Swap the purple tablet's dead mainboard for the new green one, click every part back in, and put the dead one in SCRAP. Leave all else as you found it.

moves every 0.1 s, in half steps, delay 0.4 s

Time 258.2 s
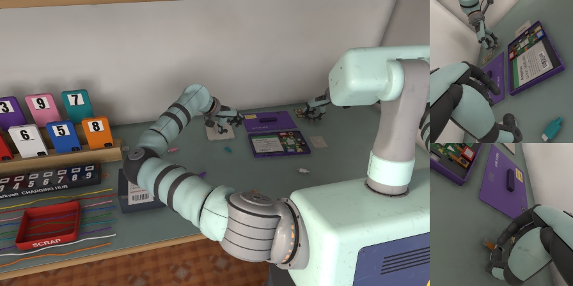C539 R602664498500600500403500525002t515528591i516548592m506537555e662613431 L520650458516598508414518453019t514483590i514438591m506463562e464619379

R480498467499534502500
R478496467499534502500
R478496467500536500500
R480496467500536500500
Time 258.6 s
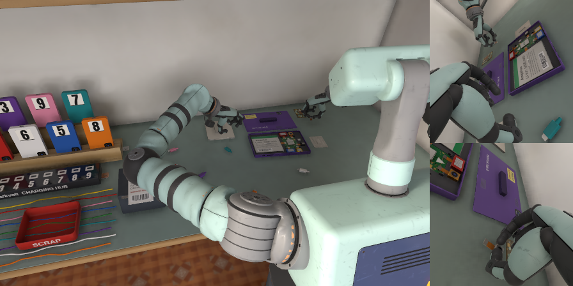C539 R599662494501600500409501542002t514528591i515548592m506537554e668608429 L520650458516598508414518453019t514483590i514438591m506463562e464619379

R480498467500534500500
R480498467500536500500
R480496467498536499500e484482506
R480496467498536499500e479484508
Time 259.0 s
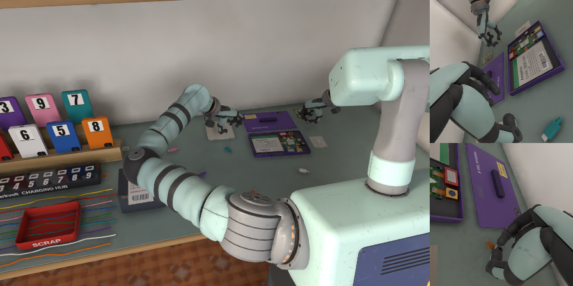C539 R594662487500600501424500564002t514528591i515548592m506538553e670602428 L520650458516598508414518453019t514483590i514438591m506463562e464619379

R480496467500536500500e479490508
R480496467499536502500e476496510
R480496469499536502500e469494512
R482498470500534500500
